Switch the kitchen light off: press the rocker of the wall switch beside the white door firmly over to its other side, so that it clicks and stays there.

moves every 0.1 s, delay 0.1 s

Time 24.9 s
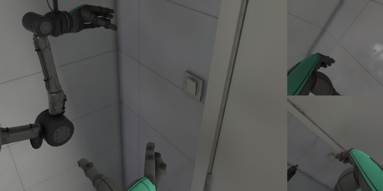C534 R492590333469511594595504531096t515488623i521606624m504606625r487607622l472604602e480663247 L477572454594528518518504402096t515512623i521394624m504394625r487393622l472396602e432645417

hold
Lt507496501i500497499m500499500
Lt537474501i501491496m500491499r500496499
Lt558443487i503475486m500478495r499487495l497496497
Lt550418467i505470479m500461483r497472485l494491493
Lt509413453i504473478m500465479r496470480l490484486
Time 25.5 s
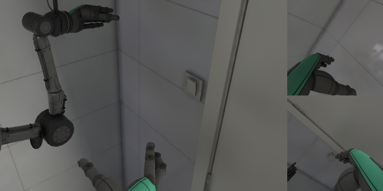C534 R492590333469511594595504531096t515488623i521606624m504606625r487607622l472604602e480663247 L477572454594528518518504402082t566474619i523378616m504377623r487384618l471394602e432645417

Lt485440464i503484485r496479484l491484485
Lt480469481i501495495m501492492l494492492
Lt489490494i501497497m501499499r499498498
Lt494502505i501509508m500524517r501512510l499501501
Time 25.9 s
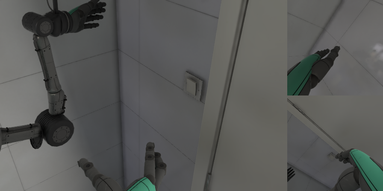C534 R492590333469511594595504531096t515488623i521606624m504606625r487607622l472604602e480663247 L477572454594528518518504402031t561400576i526359601m504348603r482358600l461381590e432645417

Lt491511514i503515512m500582518r504560521l503526514
Lt484518516i503522516m501606478r507598492l512567505
Lt477518512i502517511m501579442r506586449l516577471
Lt484510505m501530446r505542439l510549450
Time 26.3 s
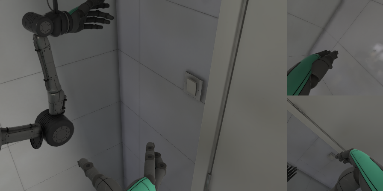C534 R492590333469511594595504531096t515488623i521606624m504606625r487607622l472604602e480663247 L477572454594528518518504402000t546412592i529378615m505448605r487442610l471432604e432645417

Lt492505501i499510504r501506464l506513462
Lt498503500i499507503m500499493l503499485
Lt499503501l501499495
L503505498500500501500t499503501
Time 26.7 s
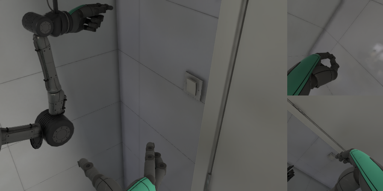C534 R492590333469511594595504531096t515488623i521606624m504606625r487607622l472604602e480663247 L477572454594528518518504402000t533420594i529390621m505460565r490463559l478463556e432645417

L509513495501501502500l500500499
L516522491502501504500
L521530487503501505500
L526537485503502506500
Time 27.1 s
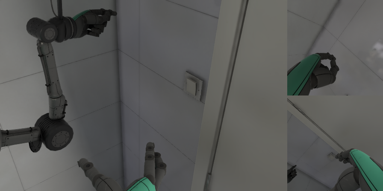C534 R492590333469511594595504531096t515488623i521606624m504606625r487607622l472604602e480663247 L482579451593531518517507402000t533422595i529390621m505459564r490463559l478462555e431652414

L529540484503502507500
L531542484503502508500e488525490
L532542485503503508500e487522491
L532542486503503508500e488520490
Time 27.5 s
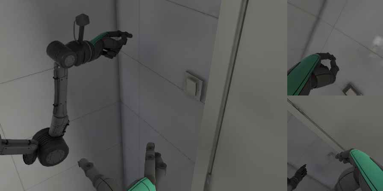C534 R492590333469511594595504531096t515488623i521606624m504606625r487607622l472604602e480663247 L495597444590540517512513402000t533422595i529390621m505459564r490463559l478462555e426663409

L532542486504502508500e490517490
L533542487504502508500e492514491
L535541488504503508500e495510492
L536540490504503509500e499505494
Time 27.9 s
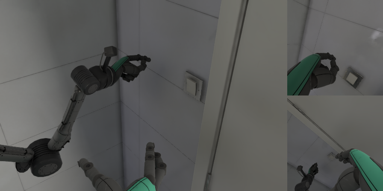C534 R492590333469511594595504531096t515488623i521606624m504606625r487607622l472604602e480663247 L509615438585550516507520402000t533422595i529390621m505459564r490463559l478462555e423669405

L537540492504503510500
L536535497505503511500
L534527501505504511500e508490504
L528518505504503510500e508486510
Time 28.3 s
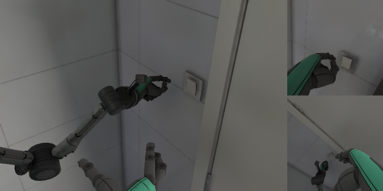C534 R492590333469511594595504531096t515488623i521606624m504606625r487607622l472604602e480663247 L526633436576563516497528404000t533422595i529390621m505459564r490463559l478462555e425667404

L520509509504502508500
L511503508503502505500
R499499500
hold
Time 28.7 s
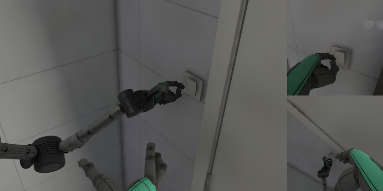C534 R492590334469511594595504531096t515488623i521606624m504606625r487607622l472604602e480663247 L532636439571568517492531405000t533422595i529390621m505459564r490463559l478462555e427663407

hold
hold
hold
L505499504
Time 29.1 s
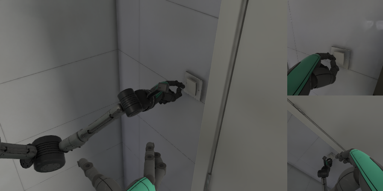C534 R492590333469511594595504531096t515488623i521606624m504606625r487607622l472604602e480663247 L532636439571568517493531405000t533422595i529390621m505459564r490463559l478462555e427663407

L510498508
L511497509
L511497508
L509498508
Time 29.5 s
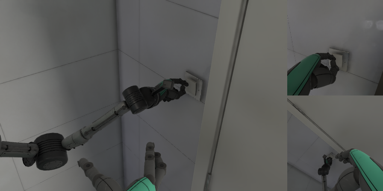C534 R492590334469511594595504531096t515488623i521606624m504606625r487607622l472604602e480663247 L537635442571568517493531405000t533422595i529390621m505459564r490463559l478462555e430660407

L508499507
L507499506
L507500505
L508502505i503496499
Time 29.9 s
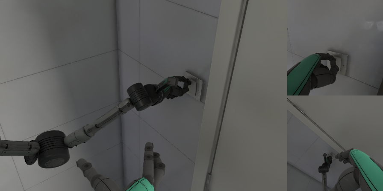C534 R491589333469510594595503531096t515488623i521606624m504606625r487607622l472604602e480663247 L538634444572568518494532405000t533422595i526395623m505459564r490463559l478462555e432658407

L509503505i504495498
Li503495498
hold
L505504503i504495498
Li505494498
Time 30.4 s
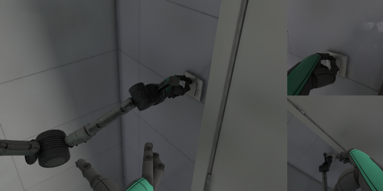C534 R491589333469510594595504531096t515488623i521606624m504606625r487607622l472604602e480663247 L539634445572567518494532405000t533422595i526394622m505459564r490463559l478462555e433658407

L504503502
L498503498i506492497
L491503493i506493497
L479502485499501501500i504495498
L469500477i498502501e483517501
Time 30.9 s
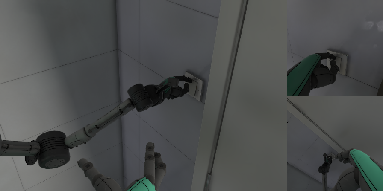C534 R492590334469511594595504531096t515488623i521606624m504606625r487607622l472604602e480663247 L537635443571568517493531405000t533422595i532387620m505459564r490463559l478462555e430661406

L464498473i496504502
L464499473
L470500477
L478501483
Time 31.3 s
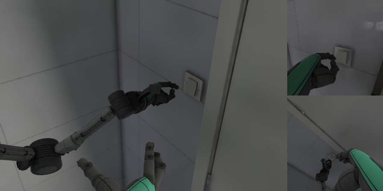C534 R491590333469511594595504531096t515488623i521606624m504606625r487607622l472604602e480663247 L522635432572568517493531405000t533422595i529390621m505459564r490463559l478462555e422669406

L488501491
hold
hold
hold
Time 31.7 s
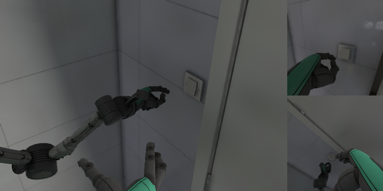C534 R492590334469511594595504531096t515488623i521606624m504606625r487607622l472604602e480663247 L518635428571568517493531405000t533422595i529390621m505459564r490463559l478462555e421670405

hold
hold
hold
hold
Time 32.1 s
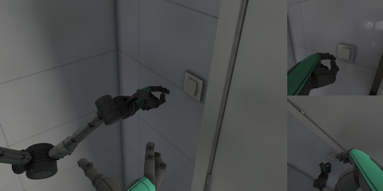C534 R492590333469511594595504531096t515488623i521606624m504606625r487607622l472604602e480663247 L518635428571568517493531405000t533422595i529390621m505459564r490463559l478462555e421670405

hold
hold
hold
hold
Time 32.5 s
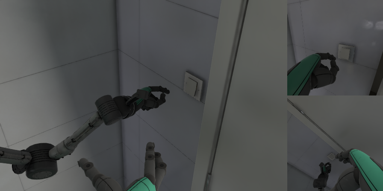C534 R492590334469511594595504531096t515488623i521606624m504606625r487607622l472604602e480663247 L518635428571568517493531405000t533422595i529390621m505459564r490463559l478462555e421670405

done
